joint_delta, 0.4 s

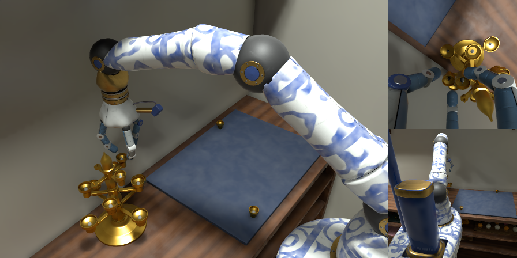R joints -8 47 8 58 -7 75 -83, 642 118 235, 2 -2 -100, -14 99 -2, 41, tips 0 -29 146, 25 14 147, -25 14 147. Torso joints 585. Base. Camera 58 525 802, 53 -60 -60, -77 -64 -3

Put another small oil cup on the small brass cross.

R578520446532545446645501t500500500i500500500m499500500 B500500500
